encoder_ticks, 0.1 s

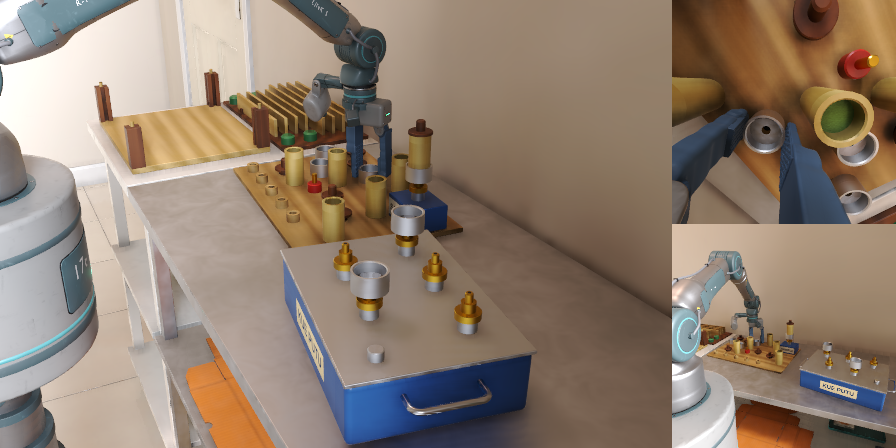R joints -30 64 64 0 52 -25, 644 351 28, 0 0 -100, -82 58 0, 45. Torso joints 209. Base. Camera 456 -1042 572, 9 90 -43, 99 -10 -1
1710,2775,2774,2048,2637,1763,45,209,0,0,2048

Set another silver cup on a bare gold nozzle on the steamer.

1710,2757,2781,2048,2648,1764,35,209,0,0,2048
